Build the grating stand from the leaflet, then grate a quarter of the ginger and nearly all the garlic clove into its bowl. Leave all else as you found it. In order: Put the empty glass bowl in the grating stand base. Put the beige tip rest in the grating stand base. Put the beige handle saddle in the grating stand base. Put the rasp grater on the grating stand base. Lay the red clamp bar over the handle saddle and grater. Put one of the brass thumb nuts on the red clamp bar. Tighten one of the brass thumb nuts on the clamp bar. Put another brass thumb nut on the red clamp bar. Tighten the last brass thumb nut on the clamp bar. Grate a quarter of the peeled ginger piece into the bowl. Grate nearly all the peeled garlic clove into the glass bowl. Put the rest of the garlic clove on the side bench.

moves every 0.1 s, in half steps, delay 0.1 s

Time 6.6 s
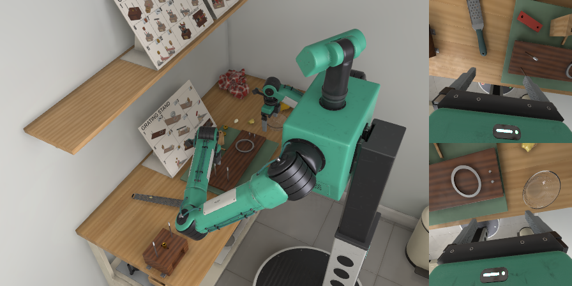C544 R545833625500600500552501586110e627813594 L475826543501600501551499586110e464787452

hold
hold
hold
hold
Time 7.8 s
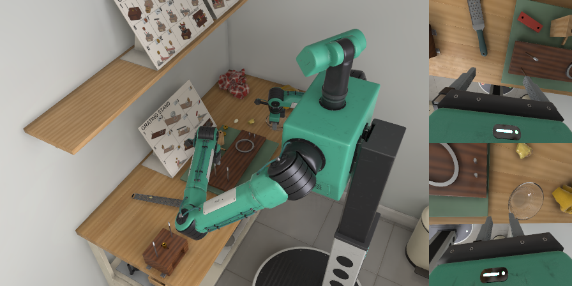C544 R553844634504598521523479595038e644798607 L475826543500600501551499586110e463787452

R522526523519476499500
R514514512512486499500
R504506505506492501500
R502500501
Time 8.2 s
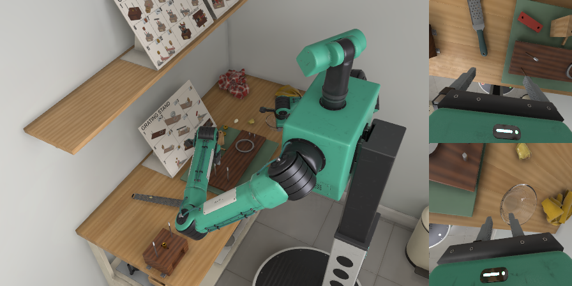C544 R559852640500593537501463593038e652792609 L475826543500600501551499586110e463787452

R501498498
hold
R501498498
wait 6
R503496495
hold
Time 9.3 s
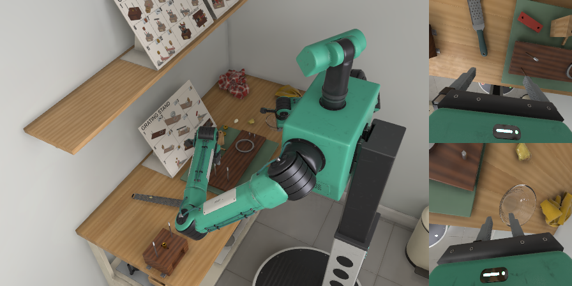C544 R559853641499592538500462592038e652792609 L475826543500600501551499586110e463787452

hold
R499498497
hold
R501500498
R500512504
R499528511503500499500
